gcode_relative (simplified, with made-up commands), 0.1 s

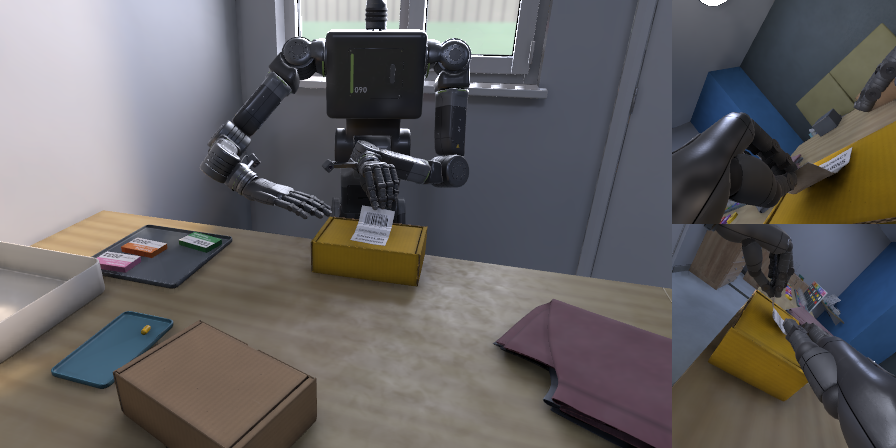R 509 -195 873, 12 36 -93, 29 88 38, 29, tips 56 104 74, 26 143 97, 4 153 102, -18 145 97, -40 123 85. L 491 -4 928, 73 18 -66, -66 -7 -75, 0, tips 15 -39 124, 20 -49 125, 4 -51 124, -13 -47 122, -28 -49 110. Base. Camera 1510 -53 1321, -92 -4 -40, -4 100 0

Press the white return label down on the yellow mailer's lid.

T1 G91 G1 X0.6 Y1.9 Z-0.9 A0.2 B0.0 C0.1 S28.9
T2 G91 G1 X-1.1 Y0.1 Z-3.3 A0.1 B0.7 C0.0 S0.0
